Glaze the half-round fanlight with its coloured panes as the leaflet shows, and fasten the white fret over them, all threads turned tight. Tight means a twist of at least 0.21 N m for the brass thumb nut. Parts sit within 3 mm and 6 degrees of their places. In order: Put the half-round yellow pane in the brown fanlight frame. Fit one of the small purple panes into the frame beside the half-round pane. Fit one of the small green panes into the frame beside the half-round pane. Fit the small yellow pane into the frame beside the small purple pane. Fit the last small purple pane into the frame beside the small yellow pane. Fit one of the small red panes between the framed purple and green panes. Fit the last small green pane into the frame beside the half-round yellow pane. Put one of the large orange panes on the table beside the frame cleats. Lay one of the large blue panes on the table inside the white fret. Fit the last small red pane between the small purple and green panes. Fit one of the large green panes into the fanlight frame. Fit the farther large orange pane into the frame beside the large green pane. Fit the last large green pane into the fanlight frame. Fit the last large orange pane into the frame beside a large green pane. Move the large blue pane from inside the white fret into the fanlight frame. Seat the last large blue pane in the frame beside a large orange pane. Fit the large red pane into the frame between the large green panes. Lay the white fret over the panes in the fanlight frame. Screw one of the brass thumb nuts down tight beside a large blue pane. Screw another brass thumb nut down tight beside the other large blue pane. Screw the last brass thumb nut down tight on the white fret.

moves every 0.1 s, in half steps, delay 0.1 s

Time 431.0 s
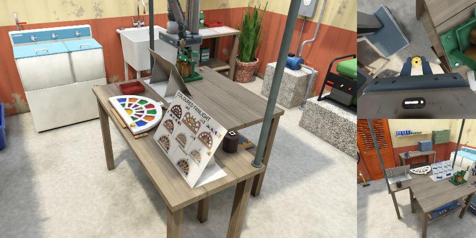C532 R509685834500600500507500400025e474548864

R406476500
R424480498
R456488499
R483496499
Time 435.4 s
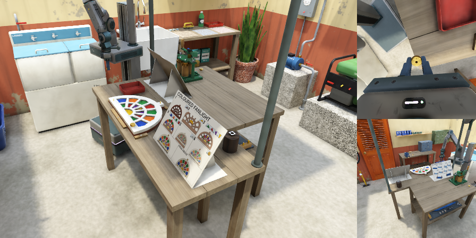C532 R379680720500600500531500405025e343546749

hold
hold
R507500481500496500500
R512502459500492500500
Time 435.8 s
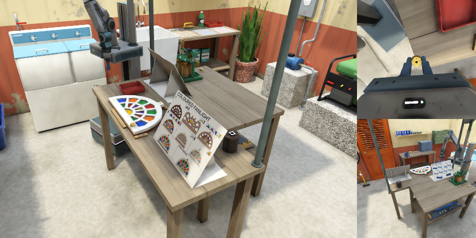C532 R379680720500600500531500405025e343547749

R521508433500484500500
R527512416500476500500
R533512404500468500500
R533514398500464500500
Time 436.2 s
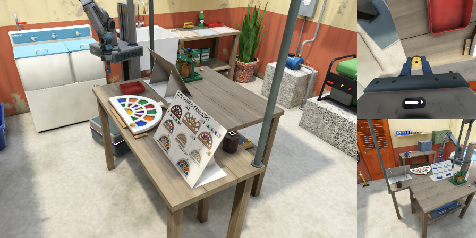C532 R384682706500600500543500410025e341556739

R533514396500460500500
R533514398498458501500
R533514398498458501500
R534514400498458501500
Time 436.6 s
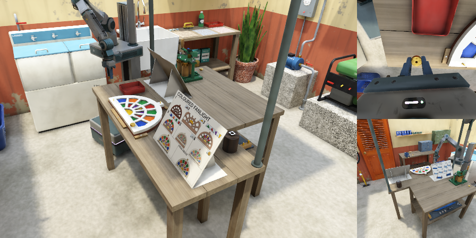C532 R390685687500600501564500423025e341567731

R533514398500460500500
R533514398500460500500
R533516402500464500500
R529518411498470501500
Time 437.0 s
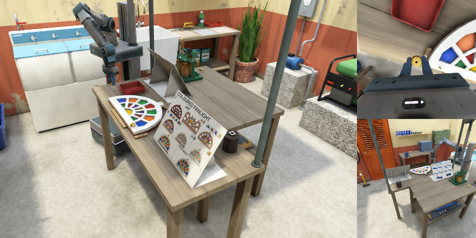C532 R397688663500600501585501448025e348587719

R526520423498476499500
R522522435498482499500
R514528452498488501500
R511528467498494501500
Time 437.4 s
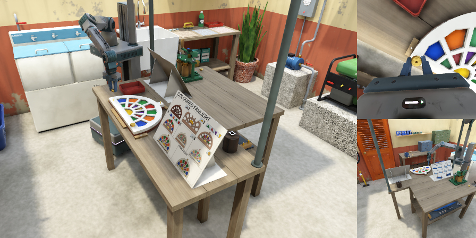C532 R402693648500600501592500462025e356601714

R506518486
hold
R500500500
hold
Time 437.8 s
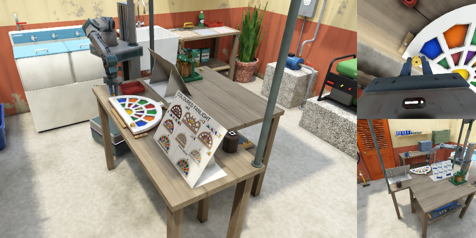C532 R403696646500600500593500463025e358604714

hold
R499498496
R500498492
R498500488
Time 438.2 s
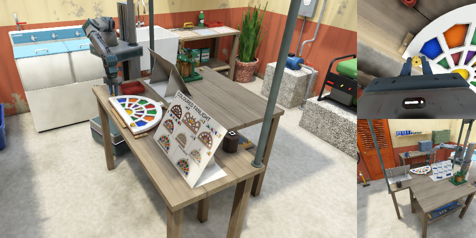C532 R403696645500600500593500463025e359605714

R500502487
R498500488
R499500490
R499500490
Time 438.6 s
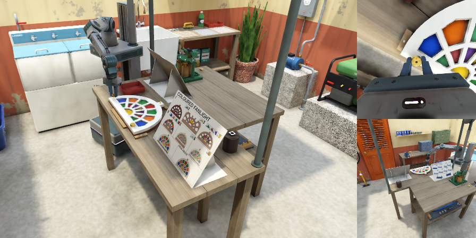C532 R403696642500600500593500463025e361607713

R498500488
R499502490
R500506492
R499508496
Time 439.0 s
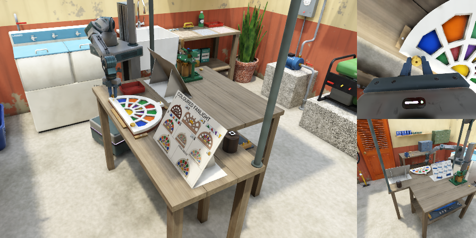C532 R403697640500600500593500463025e363610713

R499508498
R500506500
R500506500
R500504500
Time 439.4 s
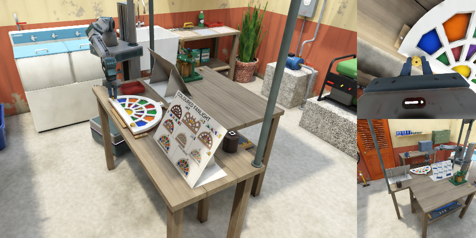C532 R403699640500600500593500463025e363611713

R498506501
R500508500
R500510500
R500508500
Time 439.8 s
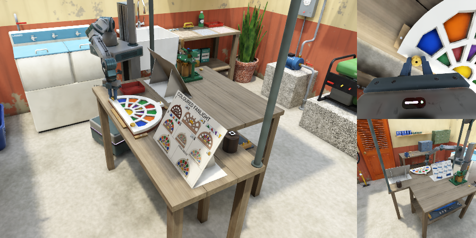C532 R403700640500600500593500463025e363612713

R500508500
hold
R501502502
hold
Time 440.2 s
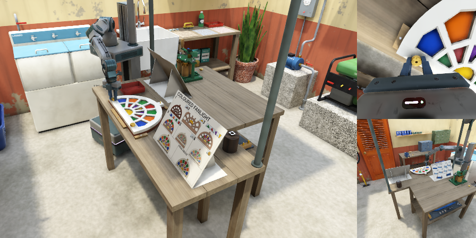C532 R403701639500600500593500463025e364613713

hold
R501502502500548500500
R500502500500598500500e504500501
R500502500499624498500
R500502500498626499500
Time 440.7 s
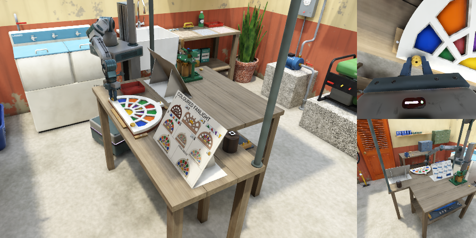C532 R403701639500600500577500436025e364613713

R500502500498628501500
R500502500500628500500
R501502502499626498500
R502502501498626501500
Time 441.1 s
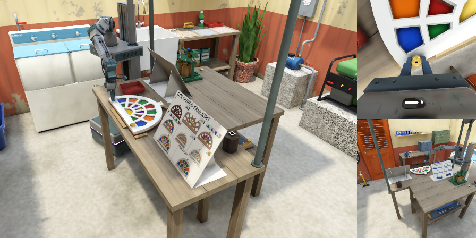C532 R403702639500600500498500400025e366611713

R502500501498626501500
R502500501500626500500
R502500499499626498500e509496501
R502500499498626499500
